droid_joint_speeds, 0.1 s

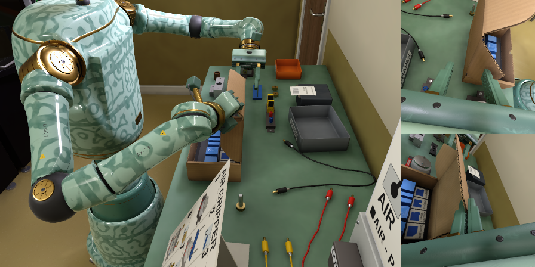R joints 40 59 -29 114 -87 53 -106, 499 -177 235, 40 85 -34, 66 0 75, 2. L joints 73 37 -64 88 -93 79 -73, 524 68 176, -5 -77 -64, -100 2 5, 50. Torso joints 337. Base. Camera 528 -851 642, -15 80 -58, 99 13 -7

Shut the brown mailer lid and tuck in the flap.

[0.00, 0.00, 0.00, 0.01, 0.00, 0.00, 0.01, 1.00, 0.00, -0.11, -0.03, 0.11, -0.09, -0.12, 0.25, 0.55, 0.000, 0.000, 0.000, 0.00]
